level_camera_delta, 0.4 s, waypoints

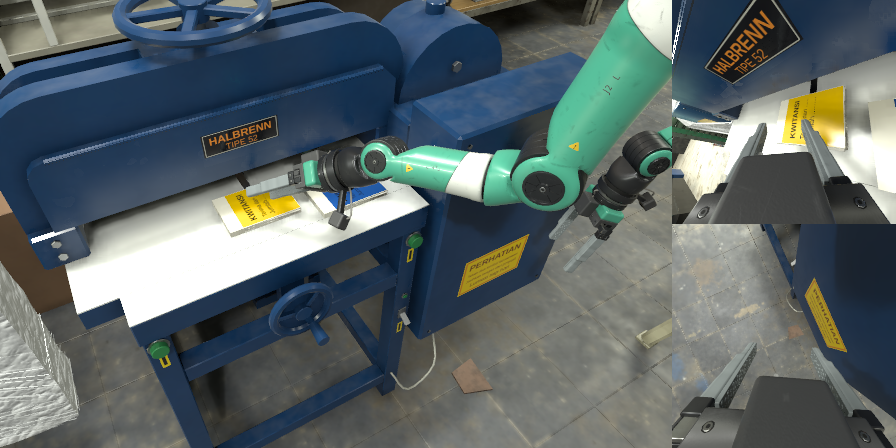R 455 755 703, -31 95 -3, -1 3 100, 80. L -124 596 694, -82 51 27, 56 59 58, 50. Base. Camera 1388, 0 70 72, 100 0 0

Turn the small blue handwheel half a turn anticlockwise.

R500500500500501501500 L517481470456532546500 B500500500
